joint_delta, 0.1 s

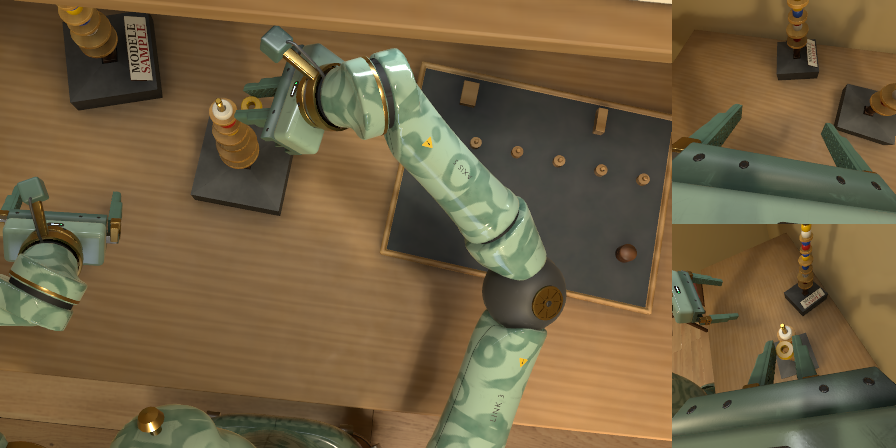R joints 122 20 -65 73 -99 94 -47, 618 8 327, 15 70 -70, 98 -20 0, 24. L joints 149 54 -103 138 118 -117 118, 504 248 218, 64 24 -73, 8 -97 -24, 110. Torso joints 146. Base. Camera 323 -120 1154, 19 2 -98, 10 -100 0

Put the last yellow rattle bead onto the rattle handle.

R501486497487498496501494 L500501500500499500499500 B500500500
